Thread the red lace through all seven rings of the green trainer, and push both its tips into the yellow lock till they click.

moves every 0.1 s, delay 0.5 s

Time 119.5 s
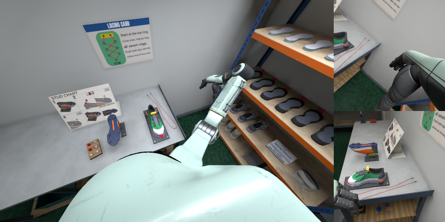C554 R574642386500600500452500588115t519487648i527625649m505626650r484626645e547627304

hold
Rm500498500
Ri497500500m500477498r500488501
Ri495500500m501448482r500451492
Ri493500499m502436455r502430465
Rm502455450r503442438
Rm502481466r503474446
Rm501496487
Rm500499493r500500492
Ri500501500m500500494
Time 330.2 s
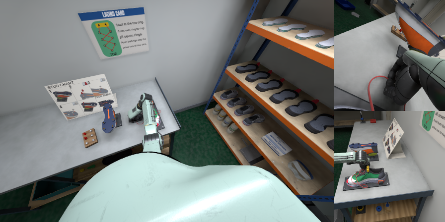C554 R437710368500600500404500471000t522546628i525566630m508552587r487548578e483649299

Rt501507497i501493497m500500498
Rt501508496i502492496r500500499
hold
Rt501509496i502491496m500500499r500500499
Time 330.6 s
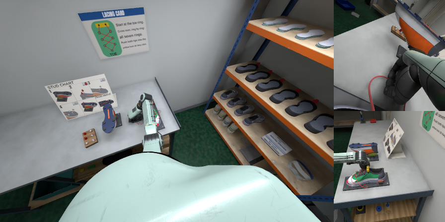C554 R437710369500600500404500471000t523547628i525566630m508552585r487549576e483649299

hold
R501498499t501510495i501490494r500500499
R501489499
R500480500i501489493m500500499r500501499
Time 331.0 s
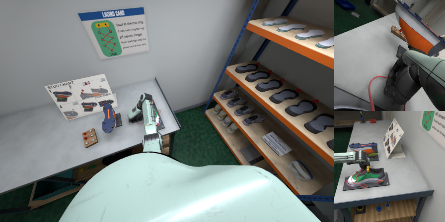C554 R437710369500600500404500471000t522547628i525566630m508552583r487549574e483649299

R500477500t502511494i502488493
R500482500
R500491500t502512493i503487492m500501499r500500499
hold
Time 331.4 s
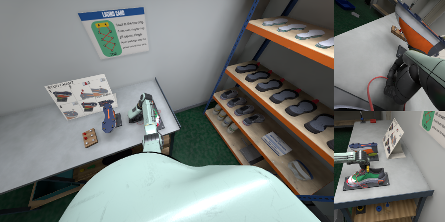C554 R437709368500600499404500470000t522547628i525566631m508552582r487549573e483649298

Rt502513493m500500498r500500499
Rt502514492i503486491
hold
R500499500500501501500t502516491i503485491r500501499
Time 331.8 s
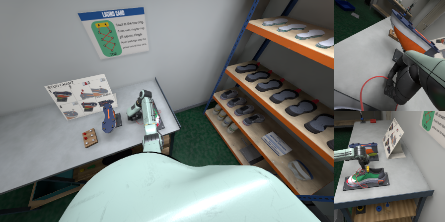C554 R437700368500600500404500471000t522547628i525566631m508552581r487550572e483649299

R501493498499504503500t503516491i503484490m500501499
R503485496498508505500
R505475493498514508500t503517490i503483489r500500499
R506468491497519511500
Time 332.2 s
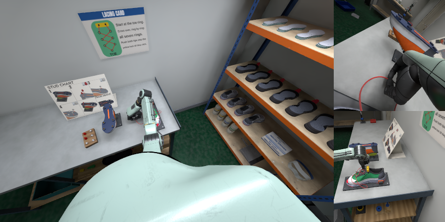C554 R437700368500600500404500470000t522547628i525566631m508553579r487550571e483649299

R509467490496522513500t503519489i503482488m500500499r500500499
R512470491495523514500
R515476494495524515500t503519488i503481487m500500499r500500499
R518482497495524515500t503520487i503480486m500500499
